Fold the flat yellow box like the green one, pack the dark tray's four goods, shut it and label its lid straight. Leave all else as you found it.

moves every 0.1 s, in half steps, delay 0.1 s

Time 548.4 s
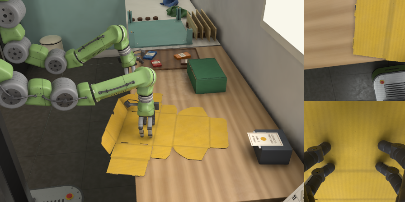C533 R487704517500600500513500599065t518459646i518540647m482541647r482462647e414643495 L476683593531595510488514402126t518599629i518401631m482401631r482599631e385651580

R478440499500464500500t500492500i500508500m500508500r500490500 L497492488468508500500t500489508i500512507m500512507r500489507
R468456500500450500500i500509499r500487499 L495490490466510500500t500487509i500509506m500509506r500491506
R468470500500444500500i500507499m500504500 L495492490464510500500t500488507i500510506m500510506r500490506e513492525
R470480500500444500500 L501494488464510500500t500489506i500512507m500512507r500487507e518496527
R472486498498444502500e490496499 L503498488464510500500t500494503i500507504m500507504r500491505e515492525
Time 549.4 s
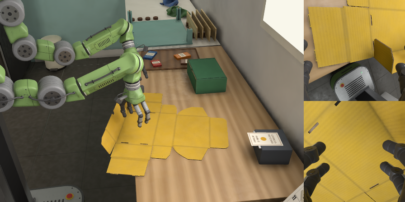C533 R474689517500600500429500571081t518452646i518549647m482549647r482451647e402640493 L477680586525581446471453416126t518578644i518426646m482426646r482575646e390646592

R472484498500446502500 L501496488464510500500t500487505i500516505m500516505r500482505
R474484499500446502500 L501496488464510500500t500498501i500500501m500500501r500499501
R472484500500444500500 L503496488466508502500i500497499m500497499
R470484498500444500500 L501496486466508502500
R470484498500444500500 L499498486466510500500
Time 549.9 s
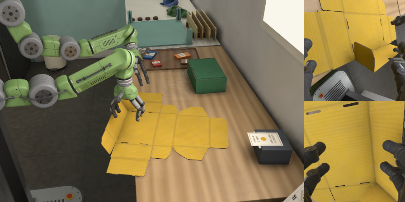C533 R467684517500600500403500526081t518452646i518549647m482549647r482451647e396637491 L478678582518559421466429439126t518572647i518430648m482430648r482570648e395643598

R472482498500446500500 L499498486466510498500r500502499
R474484497498450500500 L501496488470508500500
R480488497498460502500 L501496490478506501500
R490494499500480502500 L500498494488502501500
hold
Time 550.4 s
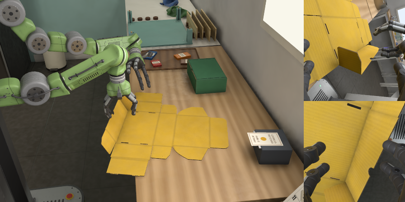C533 R461680517500600500401500483081t518452646i518549647m482549647r482451647e390634490 L479677579512536407462416462126t518573647i518427646m482427646r482573647e403638603

hold
hold
hold
hold
R498498498 L496496498
R496498498 L494494496
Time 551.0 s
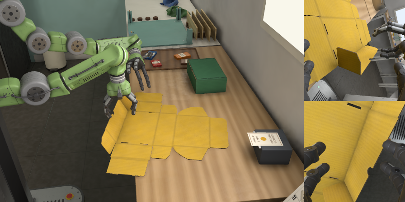C533 R461680517500600500401500483081t518452646i518549647m482549647r482451647e390633490 L479677579512535407462415463126t518573647i518427646m482427646r482573647e403638603

L494496496
hold
hold
hold
B503506493
B510517481
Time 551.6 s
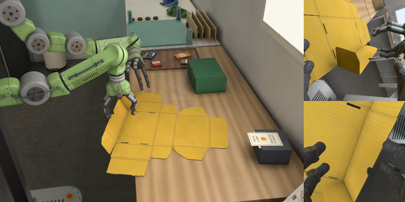C533 R461680517500600500401500483081t518452646i518549647m482549647r482451647e390633490 L478677578512535407462415463126t518573647i518427646m482427646r482573647e402639603

B518529466
B525539455
B530546446
B532550442
B532550441
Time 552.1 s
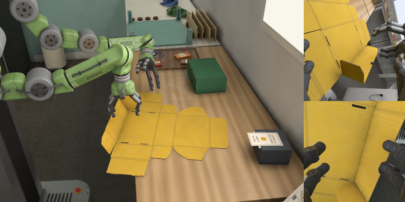C533 R467680517500600500400500496081t518452646i518549647m482549647r482451647e394633500 L492676576500536407457415468126t518573647i518427646m482427646r482573646e421639611

B530546445
B526539453
B519529465
B511518478
hold
